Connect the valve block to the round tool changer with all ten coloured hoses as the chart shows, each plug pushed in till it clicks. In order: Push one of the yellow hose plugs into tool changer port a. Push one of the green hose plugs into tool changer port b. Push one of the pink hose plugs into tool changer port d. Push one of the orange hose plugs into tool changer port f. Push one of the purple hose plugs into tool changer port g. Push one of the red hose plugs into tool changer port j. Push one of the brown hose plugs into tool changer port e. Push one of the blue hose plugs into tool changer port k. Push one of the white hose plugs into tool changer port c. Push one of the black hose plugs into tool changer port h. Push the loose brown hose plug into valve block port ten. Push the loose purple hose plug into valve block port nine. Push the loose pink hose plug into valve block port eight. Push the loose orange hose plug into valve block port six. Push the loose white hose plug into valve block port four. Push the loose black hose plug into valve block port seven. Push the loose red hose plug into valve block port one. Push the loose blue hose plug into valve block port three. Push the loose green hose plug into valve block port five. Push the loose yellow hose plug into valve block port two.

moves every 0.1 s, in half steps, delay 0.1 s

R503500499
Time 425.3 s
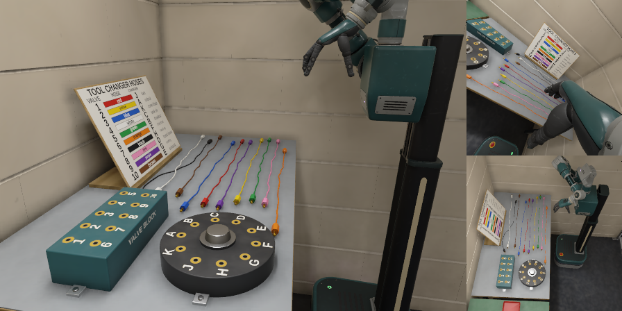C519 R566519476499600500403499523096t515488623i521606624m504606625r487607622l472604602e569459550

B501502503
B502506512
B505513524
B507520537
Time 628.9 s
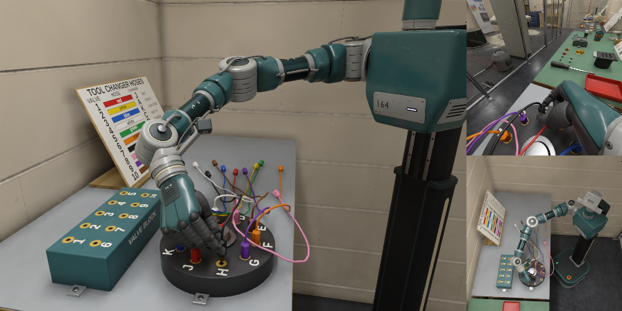C519 R494583366559580496494500400002t516535625i515560626m507545562r489543556l478542551e505523459

R505510498
R504506500
Rt501516494i503481493
R502504501t501519493i504479492
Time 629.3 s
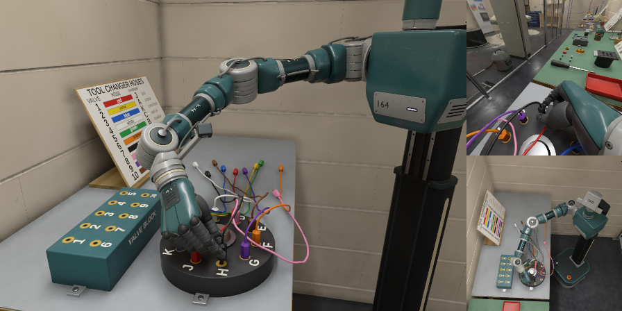C519 R494585366559580496495500400002t516535625i515560626m507545562r489543555l478542551e505524459

Rt502522491i505476490
Rt502524490i505473488
Rt502527489i506471487
R504506500t502529487i506469485
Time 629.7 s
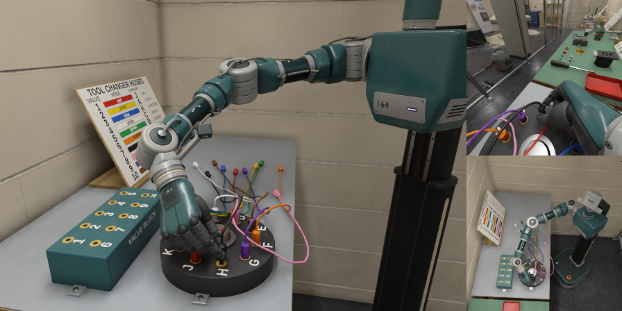C519 R494585366559581496495500400002t516535625i515559626m507545562r489543555l478542551e505524459

R504510500t503529487
R504512500
R504512502
R504512502
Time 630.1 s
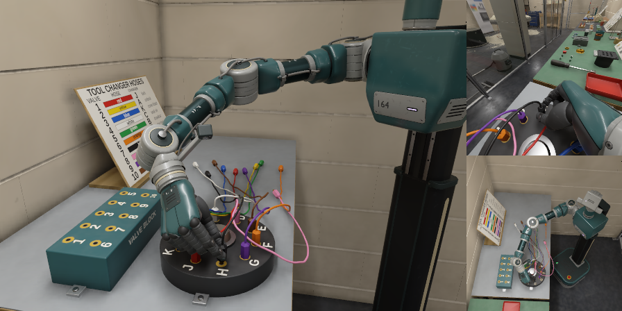C519 R494585366559581496494499400001t517536624i516559626m507545562r489543555l478542551e505525458

hold
hold
hold
hold
R503510504491500500500t503533484i507464481
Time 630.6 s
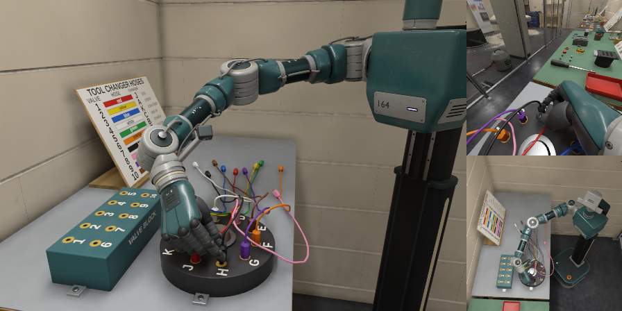C519 R494586365559581496494499400001t517536624i516559626m507545562r489543555l478542551e505525458

R502512505481500501500t503535483i507463480
R501520510477500501500
R501526510475500500500
R503528506484500500500
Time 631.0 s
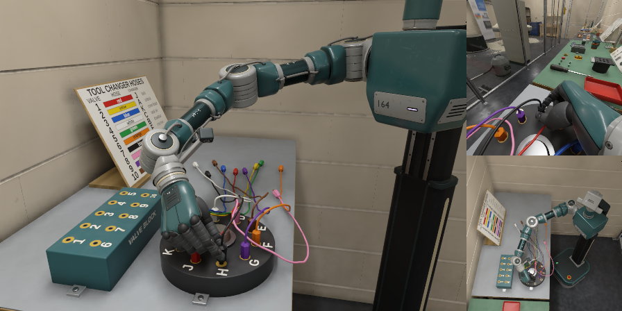C519 R493586366558580487495488401001t519536624i516559626m507545562r489544555l478542551e505528463

R504530505
R506532506501500498500
R506534506
R506534506
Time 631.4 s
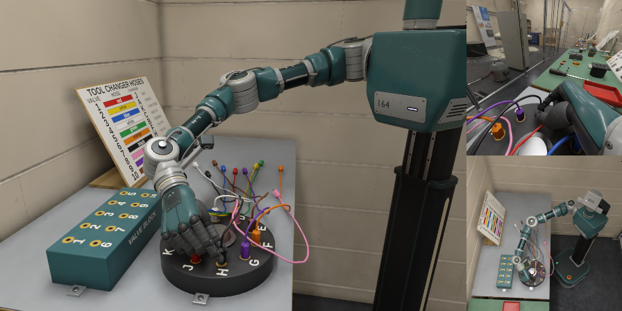C519 R493588366558579480494479402000t523538624i516559626m507545562r489544555l478542551e505533465

hold
hold
R505514503501500498500t499533483
R504502500t496524489i505472487m499500502r500499502l500500501
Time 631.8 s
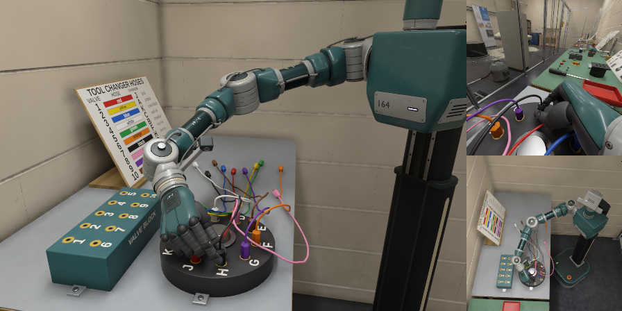C519 R493588366557579480495479402000t523537624i516559626m507545562r489544555l478542551e505533465

R503500499t493506497i502491496m499498507r500499505l501499503
R503498499t492499500i500498499m499498508r501497507l501497506
R494484503500500500500t492493500i499506499m500499511r500498507l501498507
R483468507t492490500i499509499m500500509r500499506
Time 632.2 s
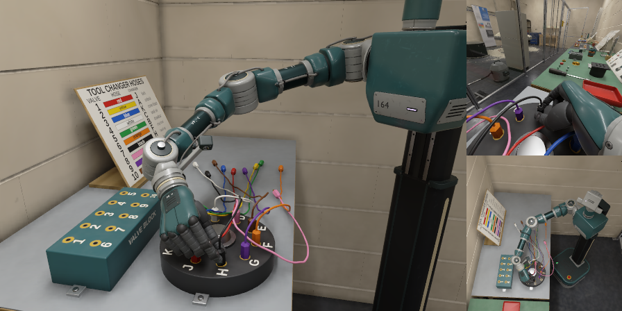C519 R492588366558579480494480402003t519534625i516560626m506543567r490541560l478539555e505532465

R470448509t495490499i499509499m500501508r500500505
R463434514t497492499i500504500l501500501
R459426517m499500500
R457424516t500498500i500499501m500500498
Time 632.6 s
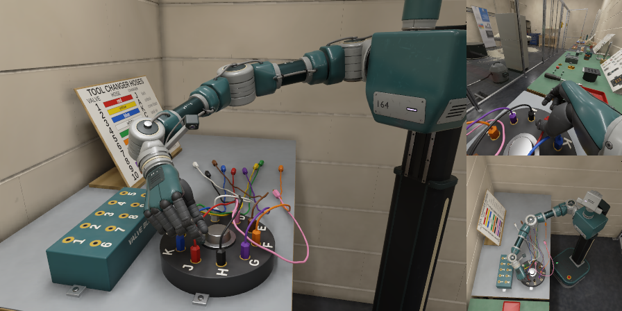C519 R485576368558579480494479402018t513523624i515569625m506544577r490540566l479539559e504527465

R458428514t501501500i500499500
R466434513t502503501
R475448509t502504501
R483462507
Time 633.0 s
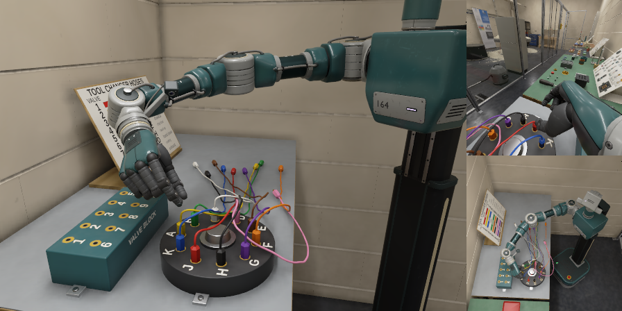C519 R476561372558579480494479402017t514524624i515568625m506544575r490540566l479539559e503520463

R494480503
hold
R504500500
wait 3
B501504494
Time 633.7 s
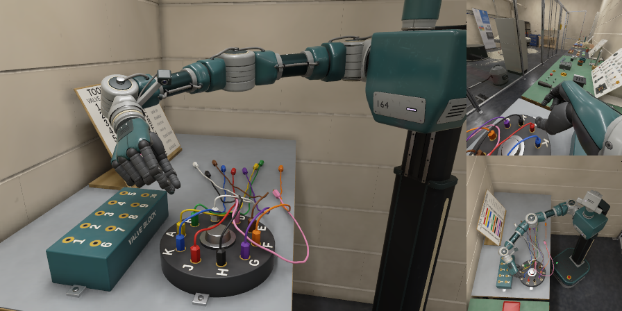C519 R473558372558579480495479402014t515526625i515567625m506544575r490540566l479539559e504518461

B504512484
B507521472
B510529462
B512536453
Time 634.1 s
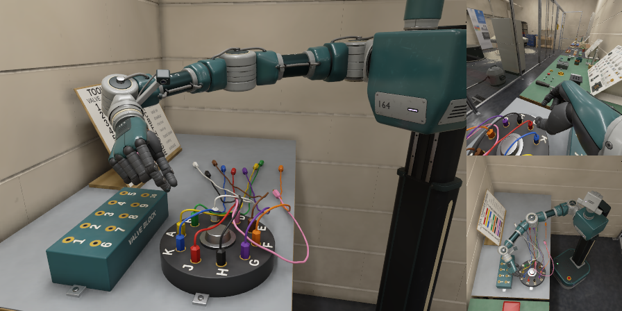C519 R470558375557579477489479403014t515526625i515567625m506544575r490540566l479539559e506518461

B515542444
B517547436
B519551430
B521555426
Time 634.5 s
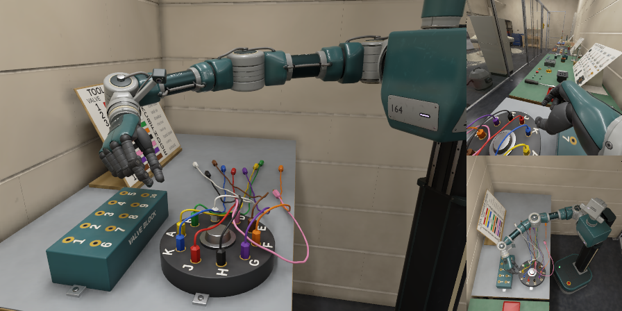C519 R463558381552579469474479406014t515526625i515567625m506544575r490540566l479539559e510518461

B522557423
B522557422
B522557422
B522556424
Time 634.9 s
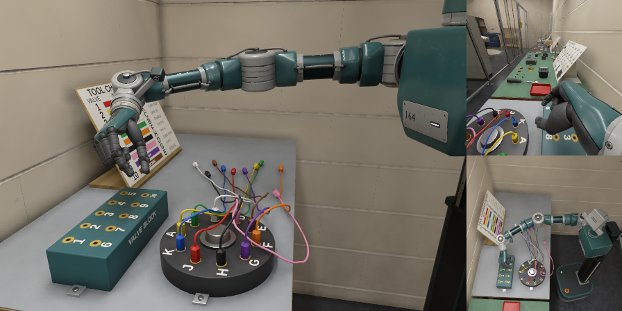C519 R452558392544579457453480414014t515526625i515567625m506544575r490540566l479539559e518518460

B520553427
B518549433
B516544440
B514539448
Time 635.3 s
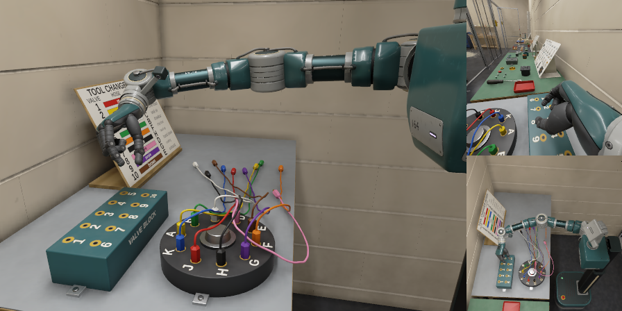C519 R445558407532579448434479428014t515526625i515567625m506544575r490540566l479539559e525518457

B511532456
B509525466
B506517478
B503508489
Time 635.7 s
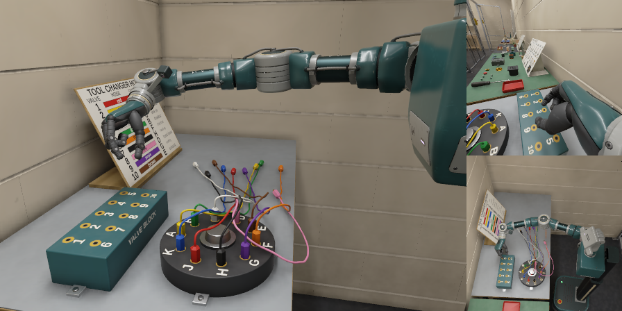C519 R442558415526579445426479436014t515526625i515567625m506544575r490540566l479539559e528518455

hold
hold
hold
hold
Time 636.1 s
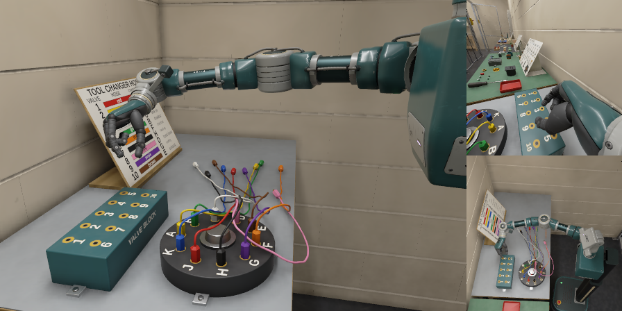C519 R442558417525579444425479438014t515526625i515567625m506544575r490540566l479539559e528518455

hold
hold
hold
R504498497499500502500t500499499i499501500
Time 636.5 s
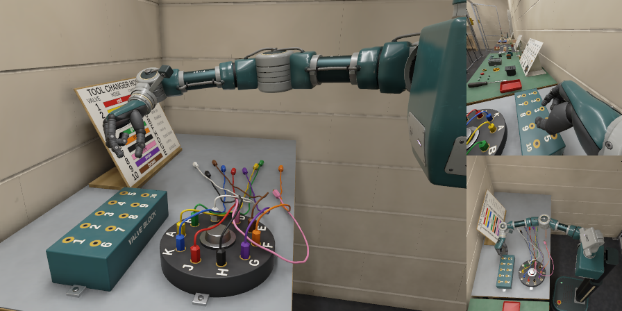C519 R442558416525579444425479437014t515526625i515567625m506544575r490540566l479539559e528518455

R504496502497500510500t500498499i499502500
R505496507493502517500t500498500
R508496514491504525500i500501500
R508498518489506533500
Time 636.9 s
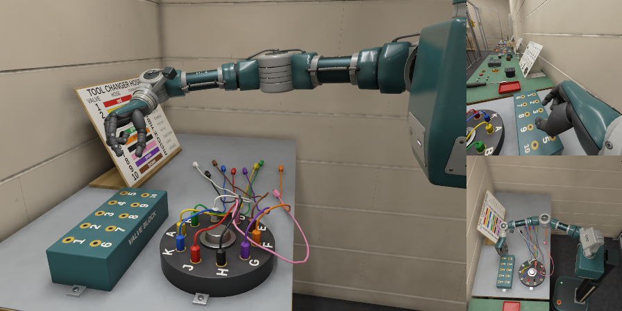C519 R442557417519579442426473438017t515525624i515569625m506544575r490540566l479539559e530519458

R509500521490510535500
R506502522490512535500
R507502524493514535500
R508504527495516534500
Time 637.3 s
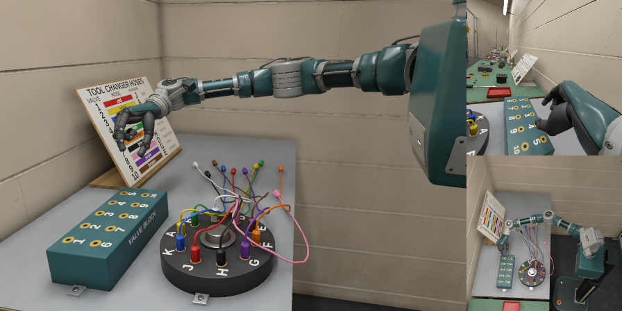C519 R442557423492576435433448447017t515524624i515569625m506544575r490540566l479539559e543526471

R508502532496520532500
R507502533499522531500
R509502534502524530500
R510502535503524529500
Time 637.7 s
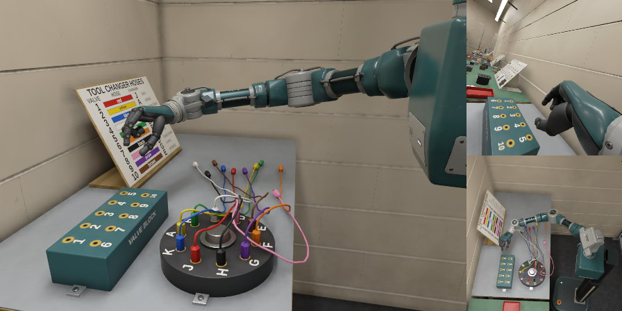C519 R443558430468570437440433456017t515524624i515569625m506544575r490540566l479539559e552532476

R511502538504526527500
R510504540507528524500
R513506543511530522500
R514506546513532518500
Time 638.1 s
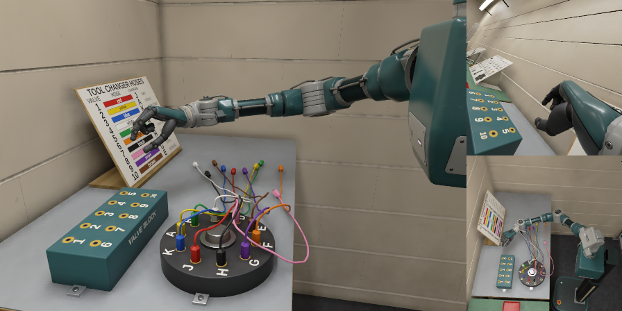C519 R444558439443563448447423465017t515524624i515569625m506544575r490540566l479539559e564540480

R514506549515532515500
R514508549516532513500
R516510550518532510500
R518510551519532506500
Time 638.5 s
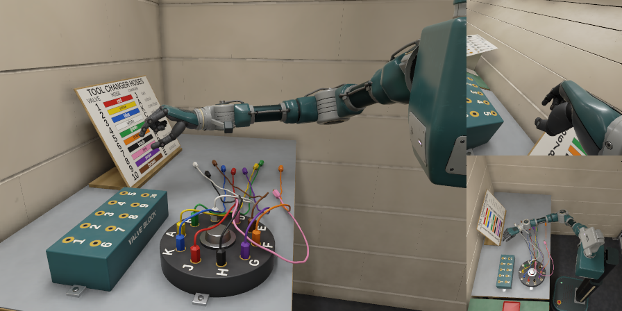C519 R446560453424560474448420470017t515524624i515569625m506544575r490540566l479539559e577547483

R521510550520530504500
R524514552522530501500
R523516554524530497500
R525516555523530495500
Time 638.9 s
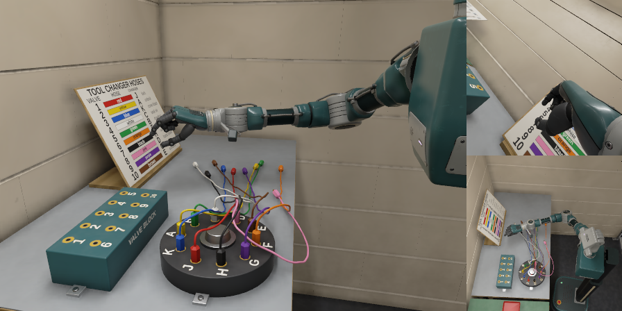C519 R450563465420560499443423470017t515524624i515569625m506544575r490540566l479539559e584548483

R528518554524528493500
R529518552526526489500
R531518551526526485500
R533518552526524482500
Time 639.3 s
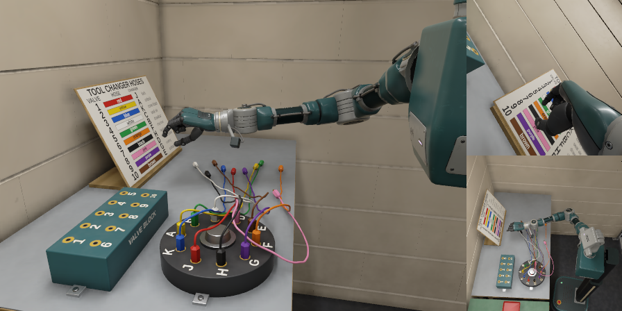C519 R456567478426562526433432470017t515524624i515569625m506544575r490540566l479539559e589545486

R534522550524522481500
R535524549525520479500
R538524548524518477500
R538526548525516475500
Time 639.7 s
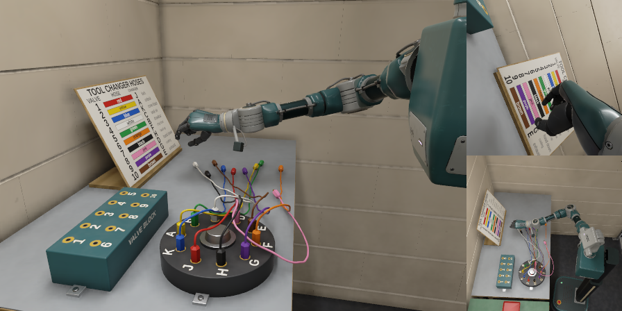C519 R464572491442564550419448471017t515524624i515569625m506544575r490540566l479539559e592537489

R539528546524514472500
R540530544524512472500
R539530542522510471500
R539532542522508469500e495480504
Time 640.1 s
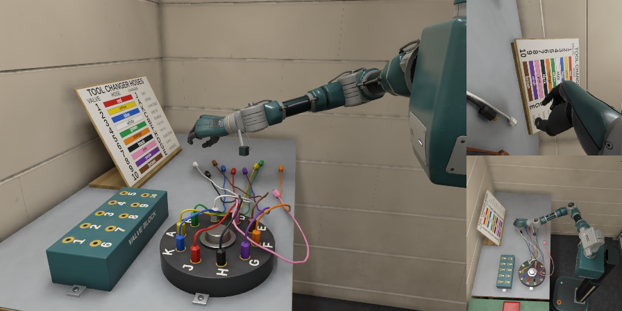C519 R473578502461563567408471473017t515524624i515569625m506544575r490540566l479539559e593532491

R538532539520506468500
R537530536519504469500
R531524526515502476500
R523516520510502482500
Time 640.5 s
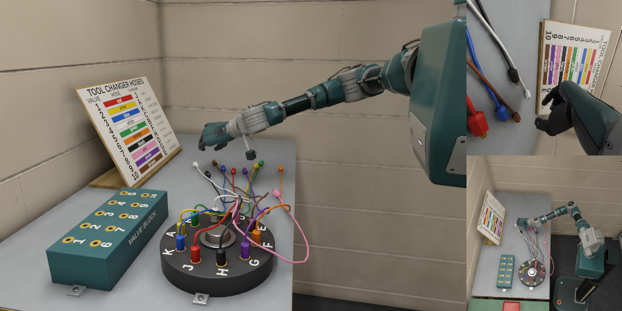C519 R481586512478559578403497475017t515524624i515569625m506544575r490540566l479539559e593529491

R514508508506500489500
R504502500
hold
hold
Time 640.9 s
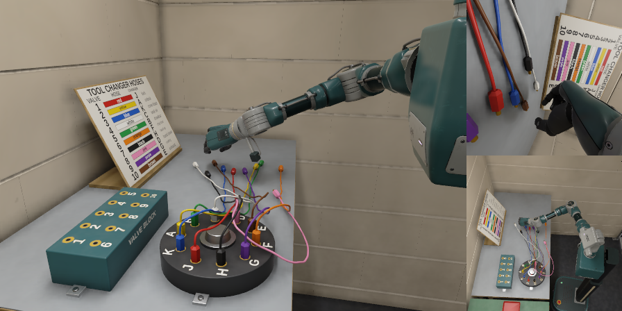C519 R485588515484557581403507476017t515524624i515569625m506544575r490540566l479539559e593528491

hold
hold
hold
R499498497
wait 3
R501510498500502500500
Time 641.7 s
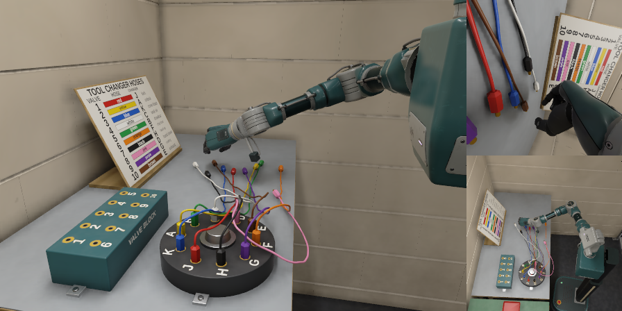C519 R484588515484557581403507476017t515524624i515569625m506544575r490540566l479539559e592528491

R500526500
R499536502
R500536500
R501536498
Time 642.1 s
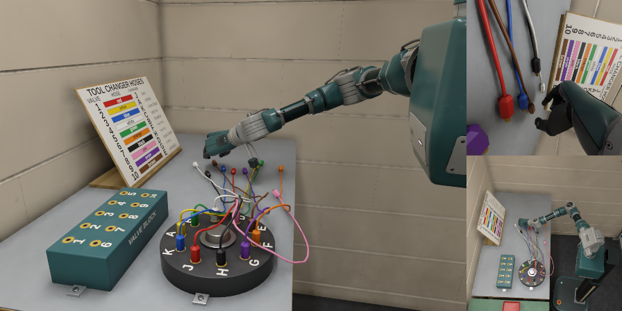C519 R484595515485557581403507477017t515524624i515569625m506544575r490540566l479539559e591532490

R504532497
R504520497
R502506496
hold
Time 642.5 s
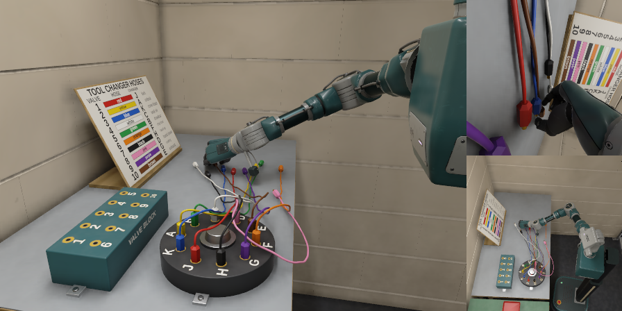C519 R484600515484557581403506477017t515524624i515569625m506544575r490540566l479539559e590534490

hold
R502504496
R502506496t500503500i500499501
Rt500506500i500496501
Ri500496500
Rt500505500i501493500
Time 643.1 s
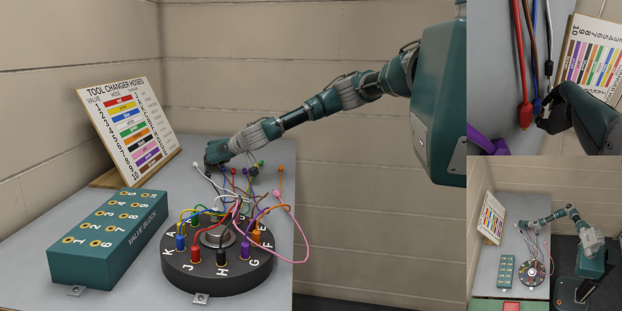C519 R484600515484556581403506477011t515529624i515567626m506544575r490540566l479539559e590534490

Rt500504500i501492500
Rt500505500
Rt500505500i501490499
Rt500505500i501489499
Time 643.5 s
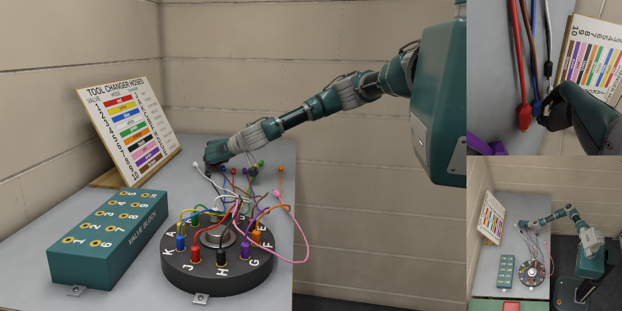C519 R483599515484556581403506476006t515533625i515564627m506544575r490540566l479539559e589534490

Rt500501499i501492498
Rt501511496i503483494m500499498r500500499l500500499
Rt503522492i505473489m500500497r500500497l500500498
Rt504529488i506468485m500500497l501500497
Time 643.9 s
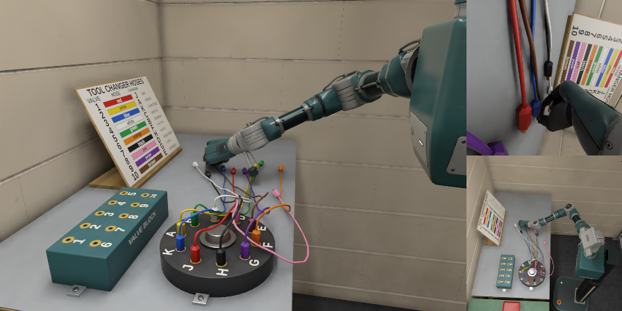C519 R483599515483556581403506476003t515534624i515561627m506544574r490540565l479539559e589534490

Rm500500497r500500497
Rm500500497r500500497l501501497
R504502500m500500497r500500497
R505478498m500500497r500500497l500500498
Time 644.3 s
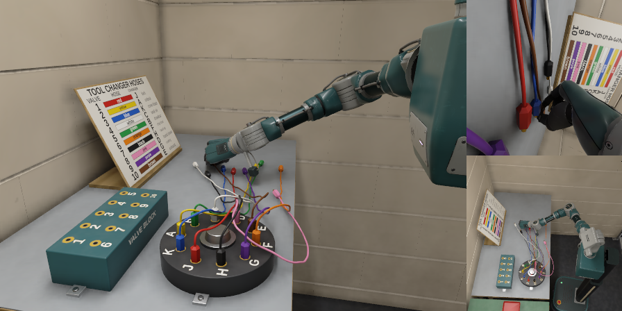C519 R484599515484556581403506476001t515536624i516560626m507544569r490540561l479540555e590534490

R503446495498502499500m500500497r500500497l500500498
R496412486488500498500t502525489i505473488m500500497l500500498
R492396477476500494500t500517494i503481493m500500497r500501497l500501498e509442512
R487394466470500493500t500515495i503483494m500500497
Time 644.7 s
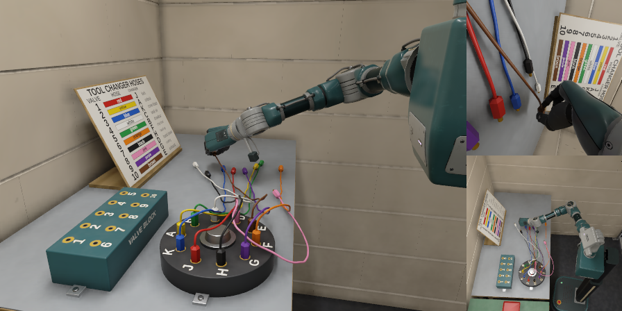C519 R483584513485564575403506476002t516535624i515560626m507544566r490540558l479540552e592526492

R483400456465500493500t500518494i503480493m500500497l500501499
R478408445465498493500t501521492i504477491m500501498r499501499l500501499
R474414436465498493500t501524490i504475490
R471426427466498491500t501522491i502477491r500502499
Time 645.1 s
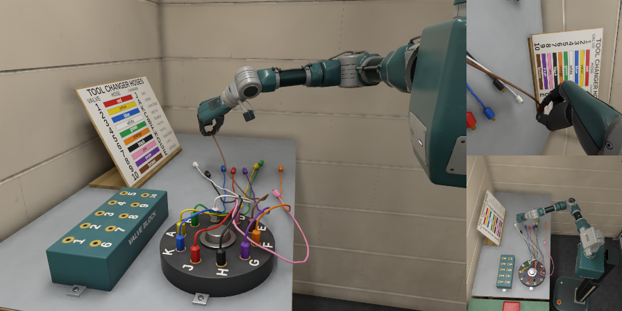C519 R480567503488580559404505474002t516535625i522559627m507545563r490542556l478541551e590520492

R470432422466500491500t505523490i497476489
R468442417465500493500t509520492i497478490e452480492
R467450414465500493500t511513496i499486494
R466458411468500492500i500487495r499500500
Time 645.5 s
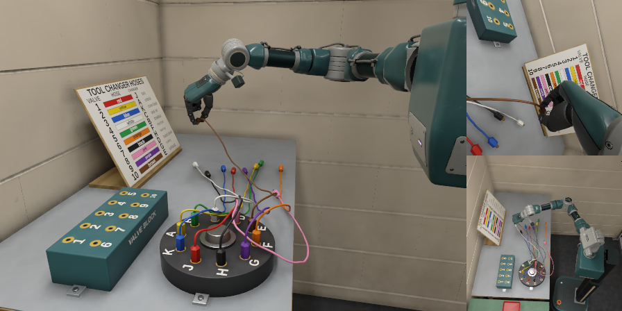C519 R473553485493593537404504472001t512535624i519558626m507545563r490543556l478541551e581515491

R464466407468498492500i499486495
R465476406466498491500t504515495i501486495
R465482406466500491500t500515495
R463490405466500491500e445504475
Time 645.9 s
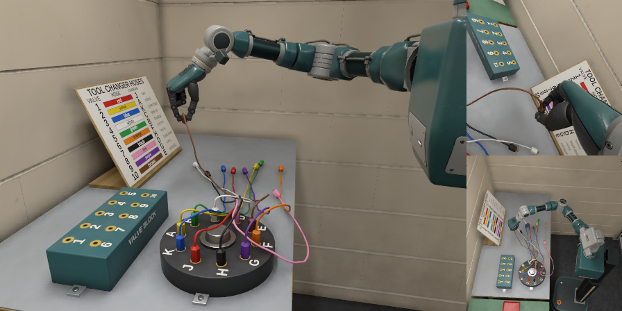C519 R464547462500600509405503470002t519535624i516559626m507545563r490543556l478541551e565514486

R463498405465500493500e446508473
R465510406465500493500e447516471
R467520409465498490500e451526469
R468526417465498490500e452532467
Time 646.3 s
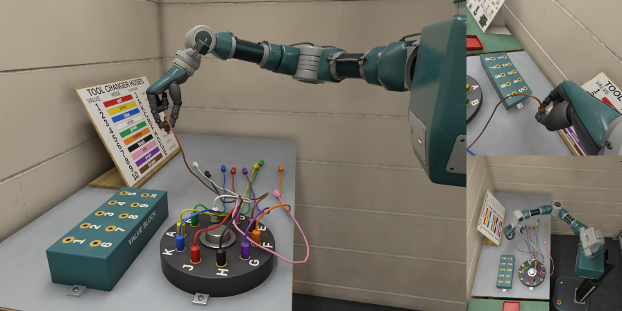C519 R456549441507598483405501468002t518535624i516559626m507545563r490543556l478541551e553517480

R469536424465500490500e459540466
R475548434465500490500e465548467
R479554443465500493500e472554469
R484566455468500492500t499516495i502484495e478556470
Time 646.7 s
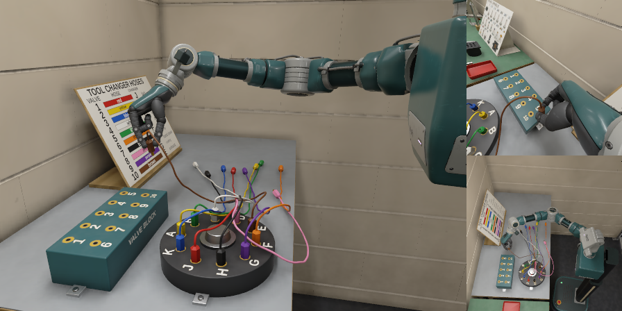C519 R450557427514591461405501467002t518535624i516559626m507545563r490543556l478541551e547523474

R487570466473500492500t499514495i502486495
R492564477484500496500
R499552486494500499500t501515495i503484495
R501528494t501514495i502485495
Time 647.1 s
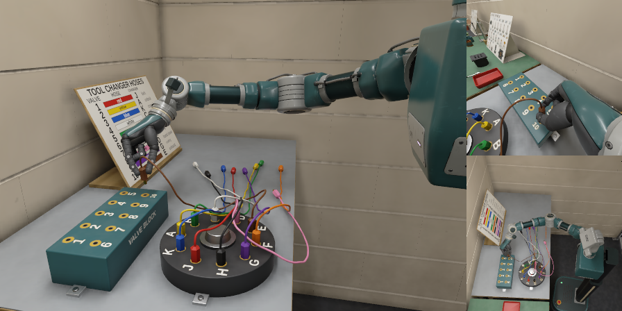C519 R448571420519582446406500467002t516535624i516559626m507545563r490543556l478541551e543534468

hold
hold
hold
hold
R502502496495500504500
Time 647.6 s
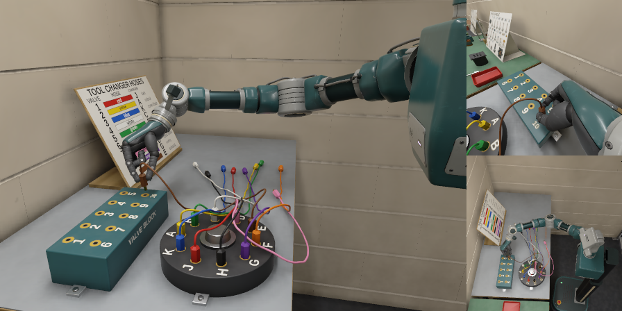C519 R448573420518582446406500467002t516535624i515559626m507545563r490543556l478541551e543536467

R503504499492500507500
R502504501492500507500
R501502498492500507500
R502506496
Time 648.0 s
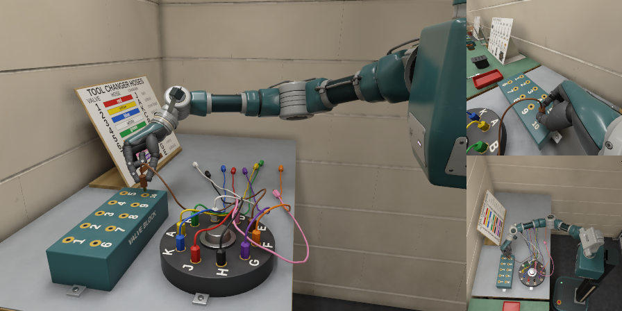C519 R448574420515580442406494467002t516535624i515559626m507545563r490543556l478541551e544539468

R502506496497500501500
R502506496
R502510496
R501512498
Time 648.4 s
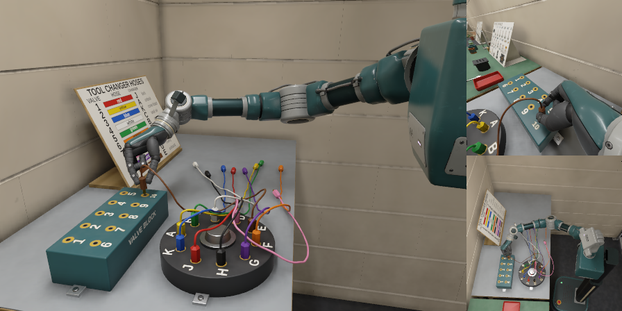C519 R447575420514579440406492467002t516535624i515559626m507545563r490543556l478541551e545541467

R501510498t500514495
R502506496
Rt499515495i503484494
Rt499518494i503481493
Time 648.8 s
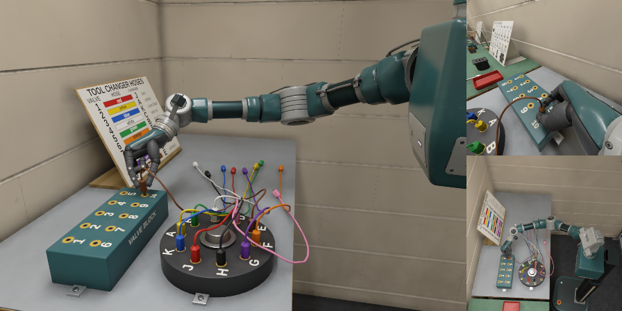C519 R447577420514579440406492467002t517535624i515560626m507545563r490543556l478541551e545542467

Rt500521492i504478491
R503506499t501527489i505473488
R505512498499500506500t502533484i507467483
R509518500496500511500t502534483i507465482
